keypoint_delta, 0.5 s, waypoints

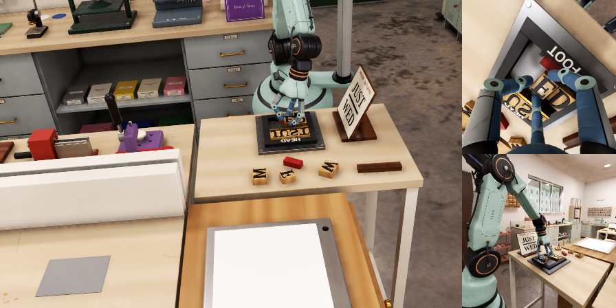R 100 861 1475, -27 96 -5, 95 28 13, 35, tips 0 -19 142, 26 9 145, -27 10 145. Base. Camera 904, -6 55 83, 100 10 0

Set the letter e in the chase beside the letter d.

R502498500482496497519506502t500484504i506507502m495507502 B500500500
